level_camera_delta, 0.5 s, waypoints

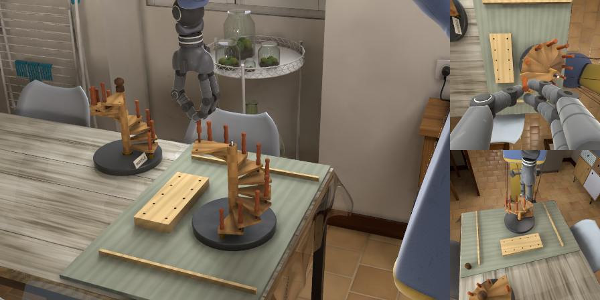R -94 636 1435, 2 100 -3, 88 -3 -47, 1, tips 0 -13 176, 15 14 179, -15 8 177. Base. Camera 1735, -1 46 89, 100 3 0

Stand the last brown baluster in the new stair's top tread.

R500514500500500500499t500503499i500495498m500501500 B500500500
